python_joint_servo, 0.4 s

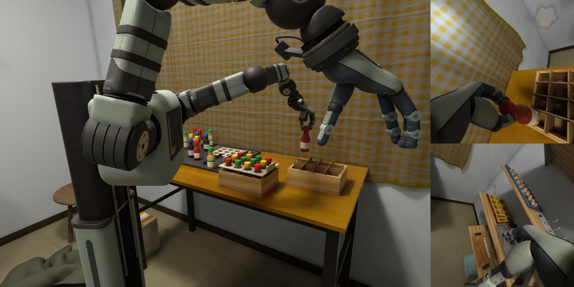R joints 166 -15 -45 110 -47 -25 0, 470 -307 379, 0 0 -100, 100 0 0, 81, tips 13 -10 103, 18 89 104, 3 90 105, -11 90 102. L joints 109 -6 -84 74 -64 5 48, 590 459 229, -1 -1 -100, -88 -47 1, 20, tips 12 -23 105, 21 -56 106, 5 -55 105, -8 -36 47. Torso joints 676. Base. Camera 310 -656 472, -11 96 -27, 99 10 -4
right.servo_j([2.902, -0.259, -0.790, 1.927, -0.822, -0.435, 0.001])
right.gripper.move(0.081)
right.move_thumb(0.013, -0.010, 0.103)
right.move_index(0.018, 0.089, 0.104)
right.move_middle(0.003, 0.090, 0.105)
right.move_ring(-0.011, 0.090, 0.102)
left.servo_j([1.900, -0.102, -1.472, 1.283, -1.124, 0.096, 0.842])
left.gripper.move(0.020)
left.move_thumb(0.012, -0.023, 0.105)
left.move_index(0.021, -0.056, 0.106)
left.move_middle(0.005, -0.055, 0.105)
left.move_ring(-0.008, -0.036, 0.047)
torso.move(0.676)
base.move(0.000, 0.000, 0.000)

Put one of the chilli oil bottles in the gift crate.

right.servo_j([2.903, -0.259, -0.790, 1.928, -0.822, -0.436, 0.000])
left.servo_j([1.877, 0.028, -1.324, 0.772, -1.046, -0.070, 1.006])
left.gripper.move(0.005)
left.move_thumb(0.015, -0.037, 0.101)
left.move_index(0.019, -0.046, 0.103)
left.move_middle(0.005, -0.050, 0.104)
